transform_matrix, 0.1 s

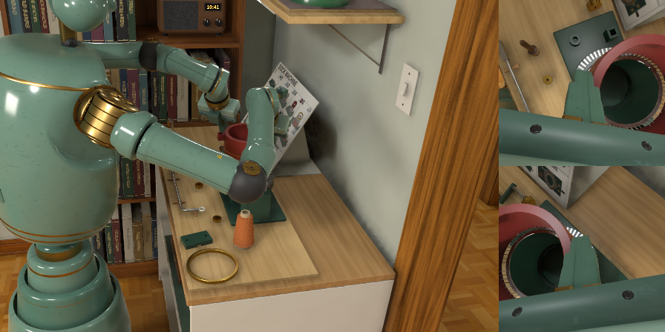R 583 -189 224, 53 36 -77, 55 -83 -1, 0. L 496 -61 226, 38 31 -87, 57 -82 -4, 0. Base. Camera -321 -1240 882, 54 69 -48, 80 -59 6
right matrix: 0.643 0.553 0.530 0.583 0.421 -0.833 0.359 -0.189 0.640 -0.008 -0.768 0.224; gripper: 0.000
left matrix: 0.729 0.567 0.384 0.496 0.479 -0.823 0.306 -0.061 0.489 -0.039 -0.871 0.226; gripper: 0.000
base: 0.000 0.000 0.000

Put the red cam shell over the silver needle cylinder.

right matrix: 0.640 0.566 0.519 0.578 0.421 -0.824 0.379 -0.183 0.642 -0.024 -0.766 0.217
left matrix: 0.725 0.565 0.394 0.498 0.482 -0.824 0.297 -0.062 0.493 -0.026 -0.870 0.219
